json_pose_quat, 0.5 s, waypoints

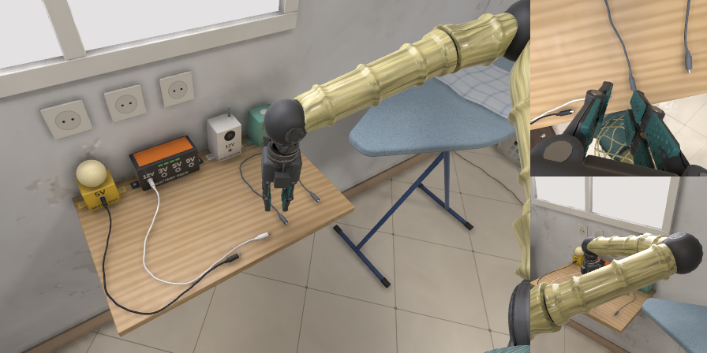R 582 -299 109, 1 0 -100, -77 -64 0, 28. Camera 314 156 752, 38 -56 -73, -79 -61 6
{"arm": {"position": [0.582, -0.299, 0.109], "rotation": [0.000, 0.905, -0.426, 0.004], "gripper": 0.028}}

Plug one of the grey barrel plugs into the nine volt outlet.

{"arm": {"position": [0.553, -0.311, 0.109], "rotation": [0.002, 0.952, -0.307, 0.002]}}
